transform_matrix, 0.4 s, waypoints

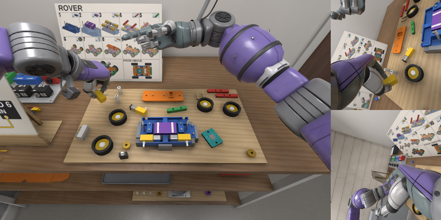R 542 64 1092, -71 67 20, 58 73 -35, 52, tips 15 1 124, 15 92 125, 7 44 75, -10 41 66. L 529 214 920, 14 32 -94, -79 60 9, 4, tips 15 -34 124, 15 -61 125, 6 -44 63, -10 -43 56. Base. Head 0 50. Camera 179 0 1254, 64 0 -77, 0 -100 0
right matrix: 0.386 0.585 -0.714 0.542 0.132 0.731 0.670 0.064 0.913 -0.352 0.205 1.092; gripper: 0.052; thumb: 0.015 0.001 0.124; index: 0.015 0.092 0.125; middle: 0.007 0.044 0.075; ring: -0.010 0.041 0.066
left matrix: -0.592 -0.793 0.144 0.529 -0.729 0.603 0.323 0.214 -0.343 0.086 -0.935 0.920; gripper: 0.004; thumb: 0.015 -0.034 0.124; index: 0.015 -0.061 0.125; middle: 0.006 -0.044 0.063; ring: -0.010 -0.043 0.056
base: 0.000 0.000 0.000
head: 0.001 0.874

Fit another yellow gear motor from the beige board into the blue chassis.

right matrix: 0.385 0.585 -0.714 0.542 0.131 0.731 0.670 0.064 0.914 -0.352 0.204 1.093; gripper: 0.051; middle: 0.007 0.044 0.074; ring: -0.010 0.041 0.065
left matrix: -0.719 -0.613 0.326 0.526 -0.495 0.782 0.378 0.204 -0.487 0.110 -0.866 0.948; gripper: 0.000; thumb: 0.018 -0.061 0.113; index: 0.020 -0.035 0.114; ring: -0.010 -0.044 0.056
head: 0.001 0.873
